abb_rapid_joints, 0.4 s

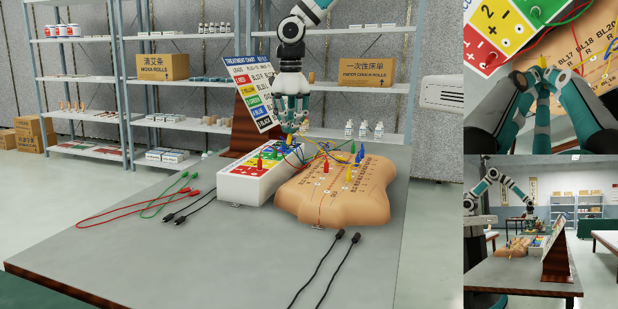R joints -59 36 99 0 45 -161, 345 474 187, 0 0 -100, -77 -64 0, 6, tips 0 -10 150, 7 -2 147, 7 9 148, -4 11 149, -5 0 150. Torso joints 767. Base. Camera -565 946 395, 91 -31 -27, -32 -95 -1
MoveAbsJ [-58.9,35.7,99.1,0.0,45.3,-160.7], vmax, fine, tool0;
g_MoveTo 6.1;
Set_thumb [0.0,-9.6,149.9];
Set_index [6.8,-1.6,146.7];
Set_middle [7.1,9.3,148.0];
Set_ring [-3.7,11.3,148.8];
Set_little [-4.9,0.2,149.5];
Set_torso [766.6];
Set_base [0.0,0.0,0.0];

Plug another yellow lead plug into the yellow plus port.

MoveAbsJ [-62.2,43.2,91.4,0.1,45.2,-160.0], vmax, fine, tool0;
g_MoveTo 0.0;
Set_thumb [0.0,3.4,143.1];
Set_index [-2.0,0.5,142.3];
Set_middle [0.2,-0.2,141.7];
Set_ring [0.6,-1.9,141.4];
Set_little [6.5,1.4,143.7];
Set_base [0.0,-0.1,0.0];
